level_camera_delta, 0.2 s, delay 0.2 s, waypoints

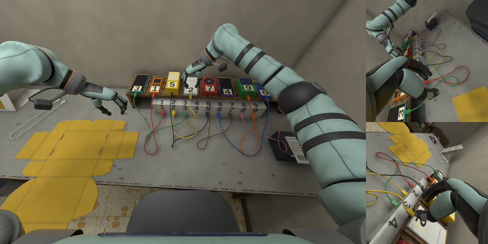R 39 344 453, 0 100 1, -100 0 5, 29, tips 13 18 104, 20 60 105, 6 60 105. L -231 318 275, 0 100 0, -97 1 -26, 30, tips 12 -18 104, 20 -60 105, 5 -61 105. Base. Head 0 48. Camera 536, 0 81 59, 100 0 0

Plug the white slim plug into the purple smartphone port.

R500500499500500500501t500500500i500500500m500500500 L500500501500500500501t500500500i500500500m500499500 B501500500
